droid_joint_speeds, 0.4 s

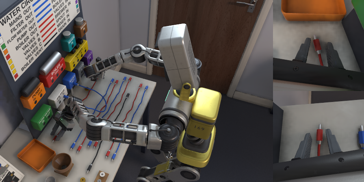R joints 89 8 -115 47 -109 91 -59, 603 -228 21, 12 -63 -77, -98 -19 0, 34. L joints 91 16 -118 61 -118 84 -63, 618 256 21, 31 63 -71, 90 -44 0, 37. Torso joints 349. Base. Camera -33 853 1265, 22 -63 -75, -94 -35 2

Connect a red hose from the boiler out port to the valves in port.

[-0.01, -0.01, 0.00, -0.01, 0.00, -0.01, 0.00, 0.69, -0.02, -0.01, 0.00, -0.02, -0.01, -0.01, 0.00, 0.67, 0.000, 0.000, 0.000, 0.000]
